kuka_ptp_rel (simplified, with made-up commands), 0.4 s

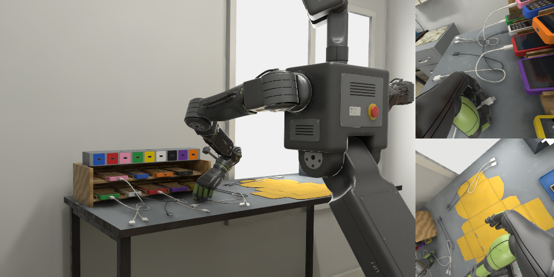R joints 122 78 -122 77 -50 76 -121, 470 -419 270, -4 91 -42, 55 -33 -77, 96, tips 15 -12 123, 21 106 124, 4 106 125, -13 107 122, -28 104 102. L joints 81 11 -116 75 -109 99 7, 502 160 -2, 29 12 -95, 36 -93 -1, 2, tips 17 -34 106, 18 -57 109, 7 -45 63, -10 -43 56, -22 -41 51. Torso joints 424. Base. Camera -733 999 303, 81 -58 -5, -58 -82 1

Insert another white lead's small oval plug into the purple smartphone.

L: GRIP(3.9)
L: SET_thumb({thumb_x -1.0, thumb_y 8.1, thumb_z 2.8})
L: SET_index({index_x -1.5, index_y -8.4, index_z 3.4})
